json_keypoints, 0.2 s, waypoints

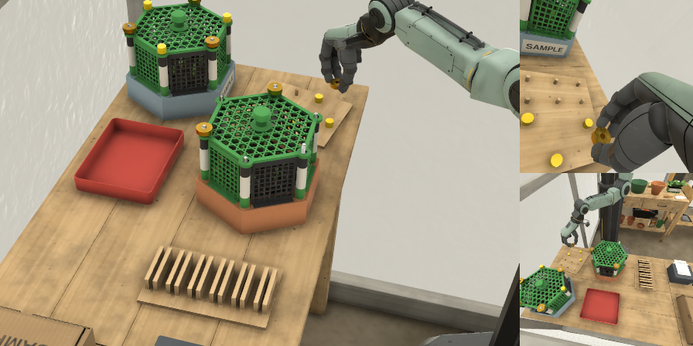R 80 -571 95, 1 0 -100, -19 -98 0, 21, tips 20 36 149, 30 77 150, 8 74 150, -13 48 73. Camera 1018 432 1038, -44 -60 -67, -82 57 3
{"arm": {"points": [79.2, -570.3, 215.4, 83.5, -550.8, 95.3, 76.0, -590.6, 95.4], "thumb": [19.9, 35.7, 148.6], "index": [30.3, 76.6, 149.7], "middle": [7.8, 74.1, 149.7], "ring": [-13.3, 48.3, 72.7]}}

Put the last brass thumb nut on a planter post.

{"arm": {"points": [101.0, -553.4, 256.6, 101.0, -540.9, 136.6, 102.4, -566.7, 136.7], "thumb": [19.9, 48.7, 145.6], "index": [29.4, 70.1, 148.0], "middle": [7.9, 68.6, 147.5], "ring": [-13.3, 49.3, 70.6]}}
